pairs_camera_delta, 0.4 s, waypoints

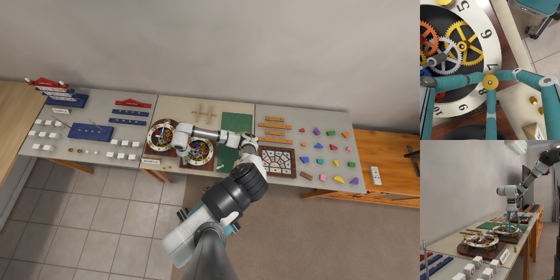R -155 118 1194, 0 38 92, -88 43 -18, 19, tips 0 -16 199, 15 6 199, -12 10 199. Base. Head -39 67. Camera 1229, 0 -39 -92

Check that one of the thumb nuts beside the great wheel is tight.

position x=+0 y=+2 z=-1 rotation rx=-0.1 ry=+3.7 rz=+8.8 grip=-4 thumb thumb_x=+0 thumb_y=+24 thumb_z=-9 index index_x=-31 index_y=-13 index_z=-14 middle middle_x=+24 middle_y=-22 middle_z=-13
